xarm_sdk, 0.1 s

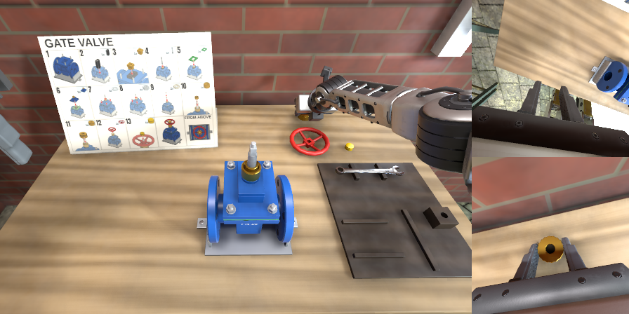R 724 -230 11, 63 1 -78, 1 -100 0, 41. L 300 284 274, 0 0 -100, 17 -99 0, 33. Base. Head 0 49. Camera 118 0 476, 66 0 -75, 0 -100 0
right.set_servo_cartesian([724.0, -229.5, 10.8, 179.9, -39.0, 0.7])
right.set_gripper_position(320)
left.set_servo_cartesian([299.8, 284.3, 273.8, -179.8, -0.1, 9.9])
left.set_gripper_position(253)
base.move(0.0, 0.0, 0.0)
head.move(0.0, 48.7)

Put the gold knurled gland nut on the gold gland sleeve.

right.set_servo_cartesian([723.0, -229.0, 17.3, 180.0, -38.9, 0.6])
right.set_gripper_position(277)
